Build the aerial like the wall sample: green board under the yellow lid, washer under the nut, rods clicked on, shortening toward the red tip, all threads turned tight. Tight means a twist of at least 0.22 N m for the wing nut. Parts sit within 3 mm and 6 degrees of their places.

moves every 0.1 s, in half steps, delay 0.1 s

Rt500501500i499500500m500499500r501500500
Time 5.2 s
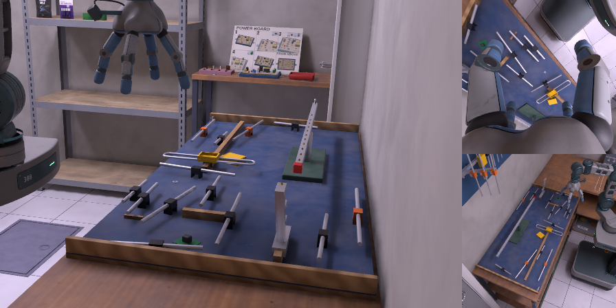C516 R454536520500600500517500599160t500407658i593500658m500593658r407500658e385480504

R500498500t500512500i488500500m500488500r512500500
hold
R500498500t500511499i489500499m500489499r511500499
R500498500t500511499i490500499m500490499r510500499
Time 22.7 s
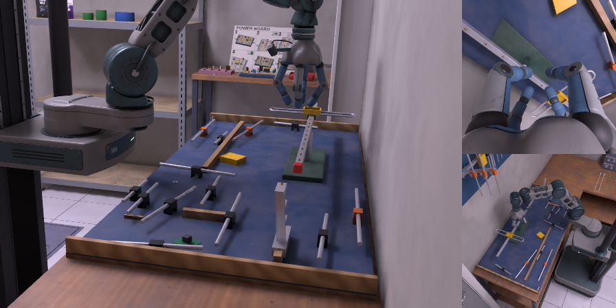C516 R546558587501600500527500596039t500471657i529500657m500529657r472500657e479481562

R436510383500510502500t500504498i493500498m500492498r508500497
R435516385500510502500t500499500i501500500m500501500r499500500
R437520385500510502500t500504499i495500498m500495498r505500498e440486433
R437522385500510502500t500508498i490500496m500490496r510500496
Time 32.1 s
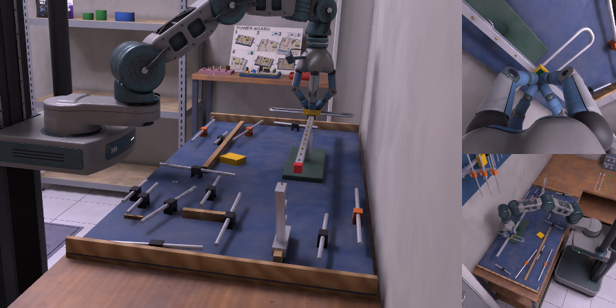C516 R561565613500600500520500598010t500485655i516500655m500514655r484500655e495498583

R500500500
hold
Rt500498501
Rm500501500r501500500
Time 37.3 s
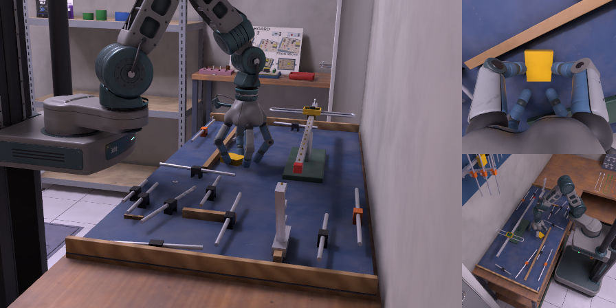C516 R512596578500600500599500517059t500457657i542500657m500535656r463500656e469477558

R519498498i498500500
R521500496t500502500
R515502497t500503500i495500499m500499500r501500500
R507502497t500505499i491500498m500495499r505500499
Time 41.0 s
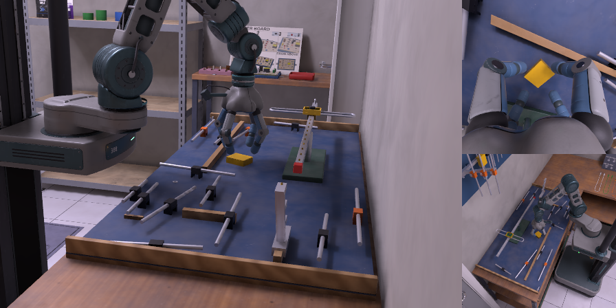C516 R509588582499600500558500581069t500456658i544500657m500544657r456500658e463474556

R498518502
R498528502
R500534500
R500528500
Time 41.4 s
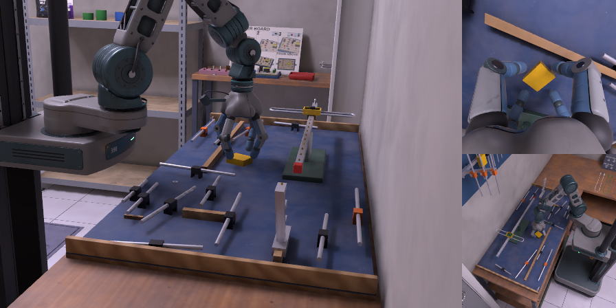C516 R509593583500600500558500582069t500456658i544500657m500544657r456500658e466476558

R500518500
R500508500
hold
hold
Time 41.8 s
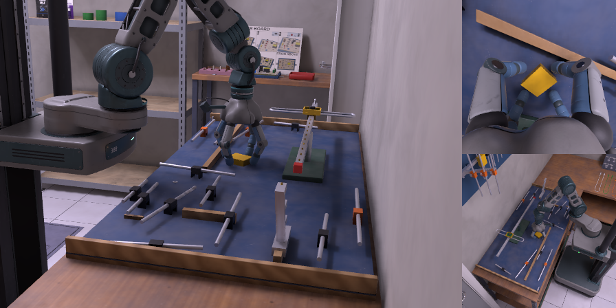C516 R509596583500600500558500582069t500456658i544500657m500544657r456500658e467477559

Rt500505500i495500500m500496500r505500500
hold
Rt500505500m500496500r505500500
Rt500505500i495500500m500496500r505500500
Rt500505500m500496500r505500500
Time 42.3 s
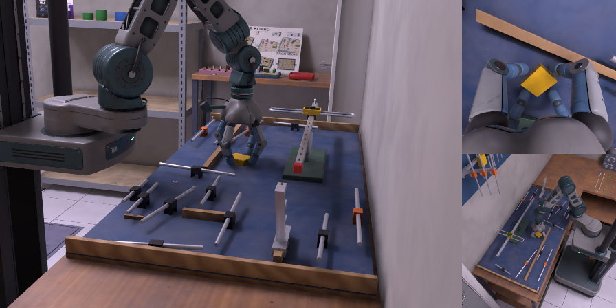C516 R509596583500600500558500582060t500461658i539500657m500540657r461500658e467477559

Rt500506500i496500500m500496500r505500500
Rt500506500i495500500m500496500r506500500
Rt500505500i501500500m500496501r500500499
Rt500506500i501500500m500496501
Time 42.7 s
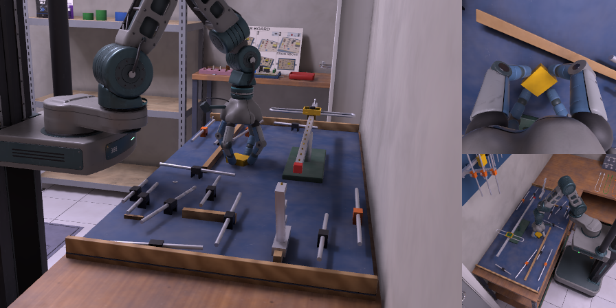C516 R509596583500600500558500581048t500468658i536500658m500535657r464500658e467477559

Rt500500499m500496500r500500499
Rm500498500
Rt500505498i492500498m500493497r508500498
Rt500511497i485500495m500486495r515500496
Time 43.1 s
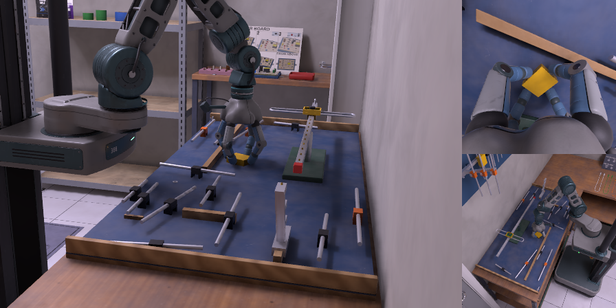C516 R509596583500600500558500582044t500469657i537500658m500533658r464500657e467477559

Rt500514495i480500493m500481492r519500493
hold
hold
R502492500
R505482503
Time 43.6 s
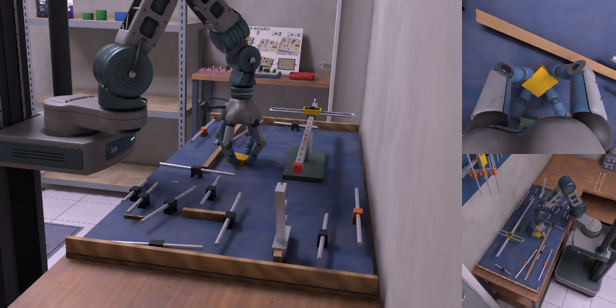C516 R510595583500600500558500582040t500472657i535500657m500531657r466500657e467476559

R518468510500496500500
R535454517500492500500
R558438528500488500500
R572426537500486500500
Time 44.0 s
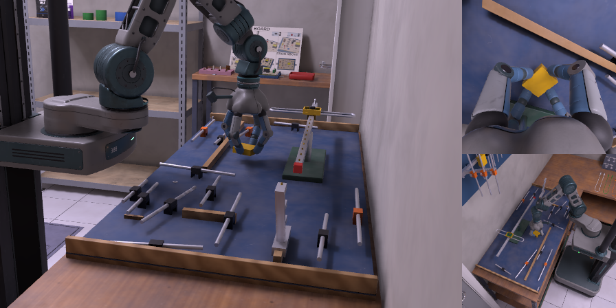C516 R517585586500600501553499584040t500472657i535500657m500531657r466500657e467476559

R582420541500484500500
R583418543500482500500
R587420544498482500500
R590426549498482500500
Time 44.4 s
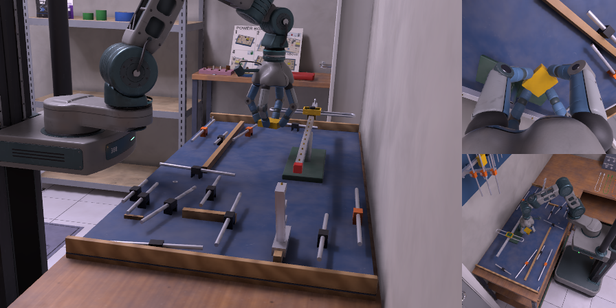C516 R534568595500600500543500591040t500472657i535500657m500531657r466500657e473478565

R595442556500480500500
R596458560500478500500
R588482558500478498500
R574502556500482498500
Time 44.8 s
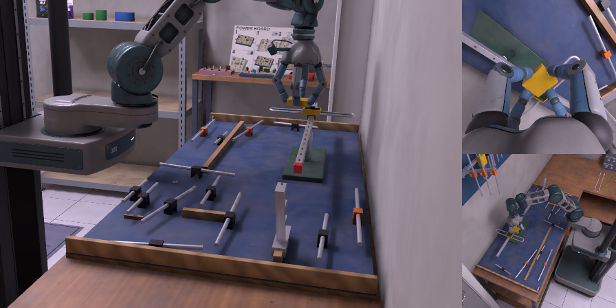C516 R554558607499600500528500596040t500472657i535500657m500531657r466500657e488489577

R549514538500488498500
R528518522500492498500
R511512508
R504504503
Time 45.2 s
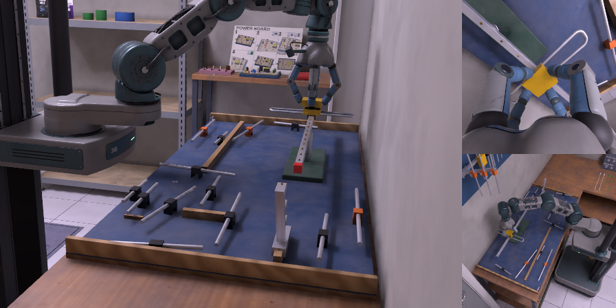C516 R561561612500600500522500598040t500472657i535500657m500531657r466500657e495496583

hold
hold
Ri481501493r518501493
R500504500i481501493r518501493
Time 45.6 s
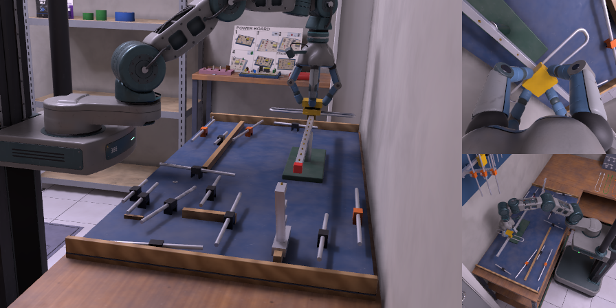C516 R561561613500600500522499598040t500472657i535500657m500531657r466500657e495496583

R500506500i481501493r518501493
R500510500498500500500i481501493r518501493
R500510500i481501493r518501493
R500512500i481502493r518502493
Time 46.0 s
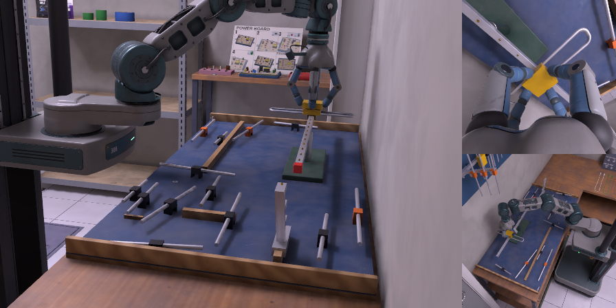C516 R561563613500600500522500598040t500472657i535500657m500531657r466500657e495496584

R500512498i481502493r518502493
R500512500i482502493r518502493
R500510500i481502493r518502493
R500512500i482502493m500483493r518502493
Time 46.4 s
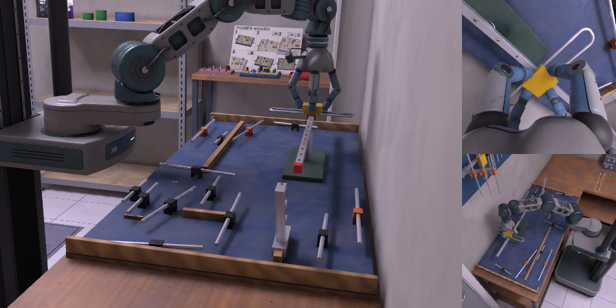C516 R561565613501600500522500598040t500472657i535500657m500531657r466500657e495497584

Ri482502493r518502493
R500512500i482502493r518502493
Ri482502493r518502493
Ri482502493r518502493
R502508500t500508497i489501496m500490496r511501496
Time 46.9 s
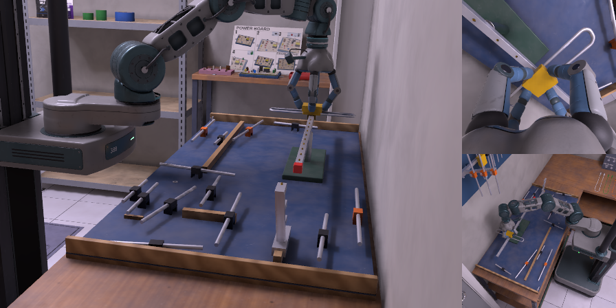C516 R561565613501600500522500598040t500472657i535500657m500531657r466500657e495497584

R502502500t500501500i498500500m500498500r502500500
R500500500t500498500i502500500m500502500r498500500
R500500500t500496500i503500500m500504500r496500500
R500500500t500490500i507500500m500508500r492500500
Rt500485500i511500500m500511500r489500500
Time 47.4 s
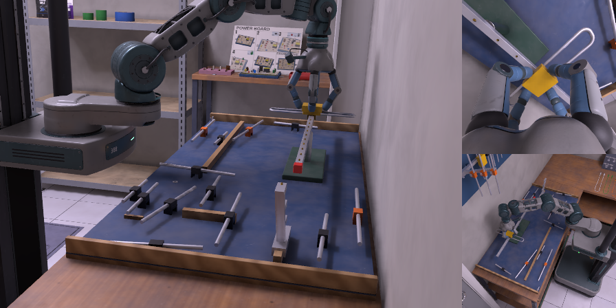C516 R561565613500600500522500598047t500468657i538500657m500534657r463500657e495497584

Rt500489500i507500500m500508500r494500500
Rt500495500i501500500r498500500
R500494500
R500484500
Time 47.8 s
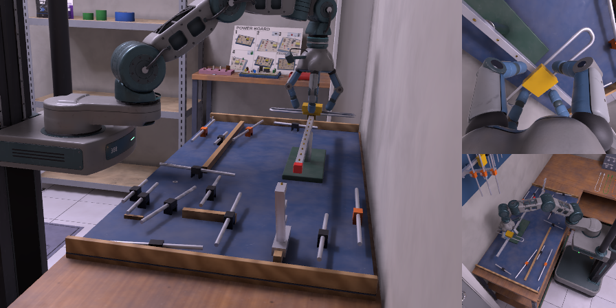C516 R561565613500600500522500598068t500456657i546500657m500543657r455500657e495497584

R499472494500504500500
R496468481500510500500
R490468457500522500500t500509500i491500500m500491500r509500500
R484472427500536500500t500511500i488500500m500489500r511500500
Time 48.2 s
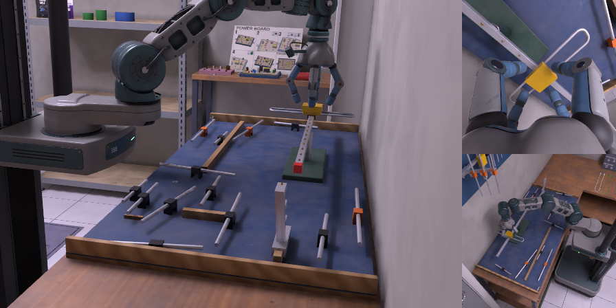C516 R561559610500600500527500596068t500456657i544500657m500543657r456500657e493493581

R480478404502548500500t500511500i488500500m500489500r511500500e472462427
R479484390502554500500t500501500i499500500m500499500r501500500e469466420
R479488382500556500500t500504499i494500498m500493498r507500498e470468425
R479492382500554502500t500504500i495500500m500496500r504500500e471472431
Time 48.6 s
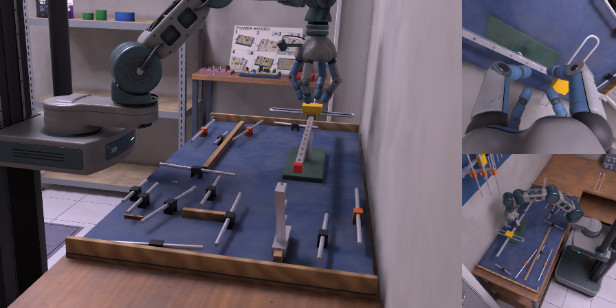C516 R557555589501600500559499581048t500466657i534500657m500534657r466500657e486485566

R481494380500552502500i496500500
R486498379500552502500t500503501i498500501m500498501r502500501
R488498379500552500500t500502499i496500499m500496499r504500499
R490498378500550500500t500501500i499500500m500499500r502500500
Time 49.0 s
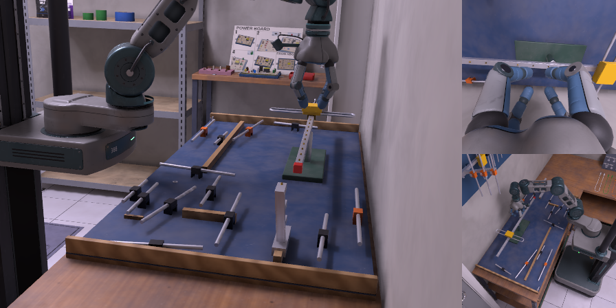C516 R553554564501600500586500552038t500471657i529500657m500529657r471500657e481481553

R492498376500548500500t500503499i496500499m500495499r505500499
R495502374500546502500t500508497i490500496m500489496r510500496
R495506374500546500500t500499501i501500501m500501501r499500501
R497510375500546500500
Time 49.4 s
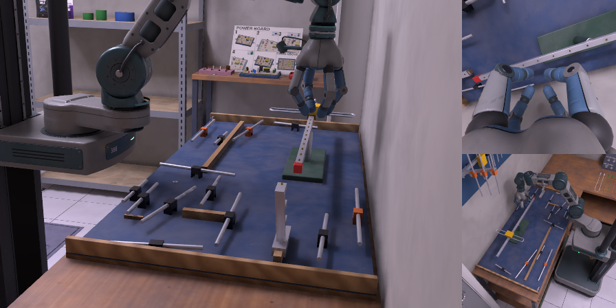C516 R551554537500600500598500518026t500477655i522500655m500521655r478500655e479481541

R496512377500544500500
R496520377500546500500
R494526378500548500500
R493534382500548500500
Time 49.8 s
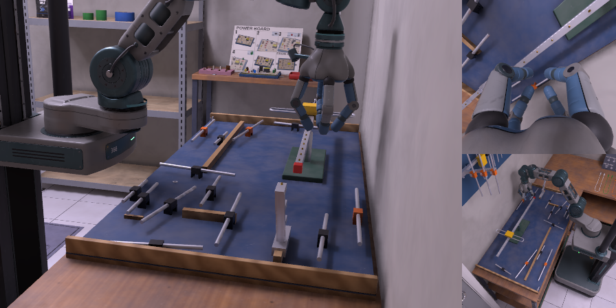C516 R551557514500600500599500488036t500472658i527500657m500527657r473500657e481484532

R492542386498548500500
R491550390498552500500
R489556394498552498500
R488564398498552498500
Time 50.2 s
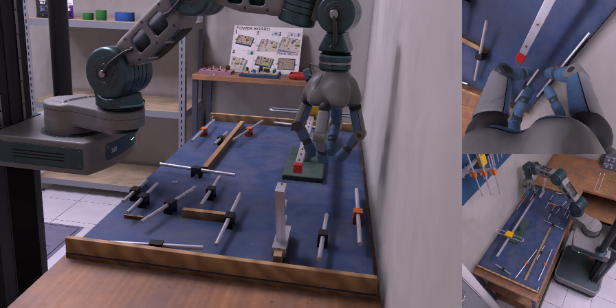C516 R549565489500600500588501453037t500472658i528500658m500528658r472500658e484492520

R486568405498550500500
R487568420500546500500
R490560439500536498500
R493544462498522498500
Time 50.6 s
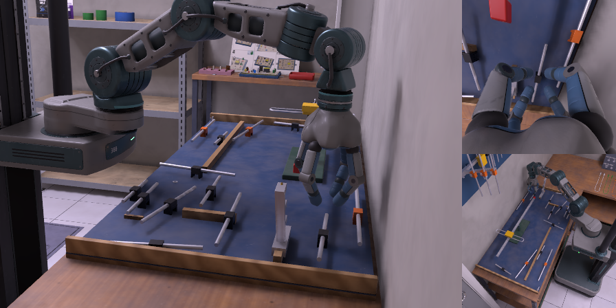C516 R546579469500600501565501424037t500472658i528500658m500528658r472500658e487504508

R497526483498510500500
R501512496
hold
hold
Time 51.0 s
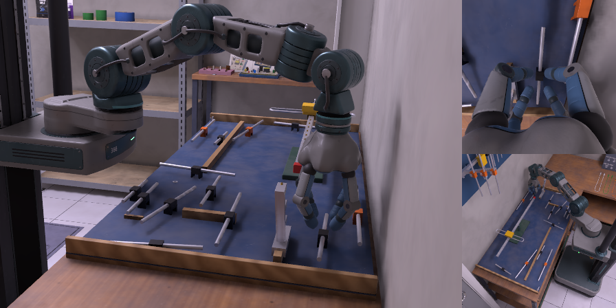C516 R545586464500600500557500418037t500472658i528500658m500528658r472500658e487509505

hold
hold
R500508500
R502516500
R502524500
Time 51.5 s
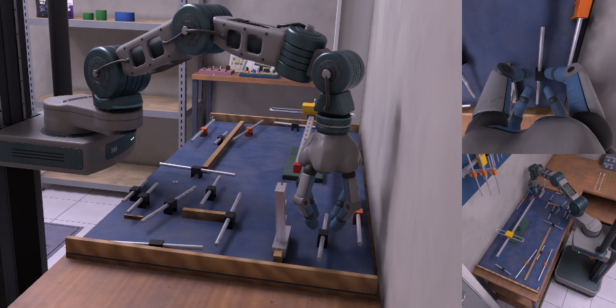C516 R545587464500600500557500418037t500472658i528500658m500528658r472500658e487509505

R502526500
R500524500
R500516500
hold
